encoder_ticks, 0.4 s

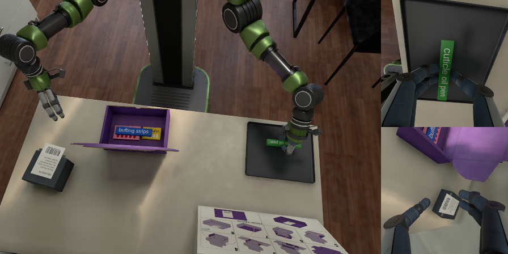R joints 20 -2 106 4 -101 -53, 512 -286 161, 58 40 -71, 59 39 71, 55, tips 0 -36 145, 12 35 147, -12 36 147. L joints 42 10 77 30 -59 130, 485 518 61, 0 0 -100, 100 1 0, 16, tips 0 17 144, 12 -16 146, -12 -16 146. Torso joints 757. Base. Camera 879 194 1034, -39 -3 -92, -12 99 2
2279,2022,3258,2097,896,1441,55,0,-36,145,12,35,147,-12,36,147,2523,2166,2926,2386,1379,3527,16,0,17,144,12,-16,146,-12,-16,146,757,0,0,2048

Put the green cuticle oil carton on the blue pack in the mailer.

2280,2022,3258,2097,896,1440,55,0,-37,145,12,35,147,-12,36,147,2473,2115,3007,2351,1363,3432,1,0,10,142,12,-11,145,-12,-10,144,757,0,0,2048
